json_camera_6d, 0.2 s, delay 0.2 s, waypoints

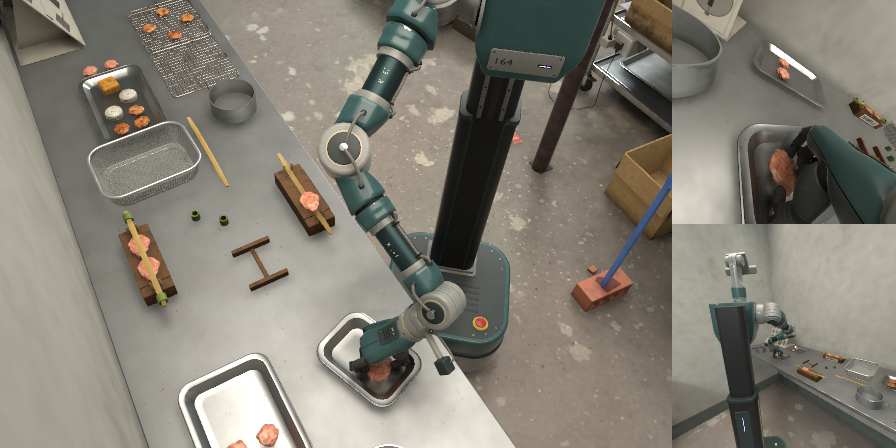R 87 287 1204, 1 60 80, -99 14 -10, 25, tips 16 19 107, 16 75 107, 6 44 69, -10 40 62, -21 40 56. Base. Camera 1134, -1 -61 -80
{"arm": {"position": [0.087, 0.287, 1.204], "rotation": [0.172, 0.784, -0.596, -0.985, 0.143, -0.096], "gripper": 0.025, "thumb": [0.016, 0.019, 0.107], "index": [0.016, 0.075, 0.107], "middle": [0.006, 0.044, 0.069], "ring": [-0.010, 0.040, 0.062], "little": [-0.021, 0.040, 0.056]}, "base": [0.000, 0.000, 0.000]}

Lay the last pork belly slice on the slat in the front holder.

{"arm": {"position": [0.087, 0.284, 1.200], "rotation": [0.164, 0.780, -0.604, -0.986, 0.134, -0.094], "gripper": 0.021, "thumb": [0.016, 0.022, 0.106], "index": [0.016, 0.072, 0.107], "middle": [0.006, 0.043, 0.067], "ring": [-0.010, 0.041, 0.060], "little": [-0.021, 0.041, 0.054]}, "base": [0.000, 0.000, -0.001]}
